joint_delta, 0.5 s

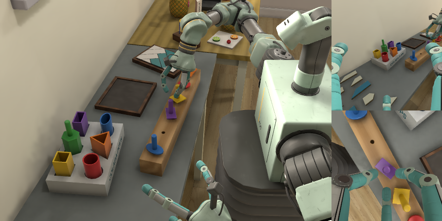R joints 105 82 -90 138 -108 89 -77, 360 -294 165, 27 30 -92, 33 -92 -20, 37, tips 0 -26 146, 23 13 146, -23 13 146. L joints -32 64 57 143 -75 48 -101, 344 261 301, 63 -77 -14, -69 -63 35, 142, tips 0 82 147, 71 -41 147, -71 -41 147. Torso joints 401. Base. Camera 332 760 943, 4 -77 -64, -100 -4 -2

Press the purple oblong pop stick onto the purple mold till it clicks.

R445489474509455437541499t500500500i500500500m500500500 B500500500
